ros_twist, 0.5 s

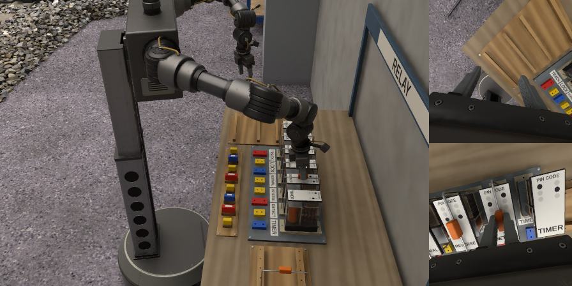R 548 -390 198, 14 -3 -99, -21 -98 0, 13. L 454 291 267, 9 4 -99, 38 -93 0, 71. Base. Camera 102 -1559 1255, 8 80 -60, 99 -12 -3

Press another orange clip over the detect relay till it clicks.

right_twist: {linear: {x: 0.000, y: 0.002, z: -0.039}, angular: {x: 0.00, y: 0.00, z: 0.00}}
right_gripper: {position: 0.000}
left_twist: {linear: {x: 0.000, y: 0.000, z: 0.000}, angular: {x: 0.00, y: 0.00, z: 0.00}}
left_gripper: {position: 0.071}
cmd_vel: {linear: {x: 0.000, y: 0.000}, angular: {z: -0.002}}
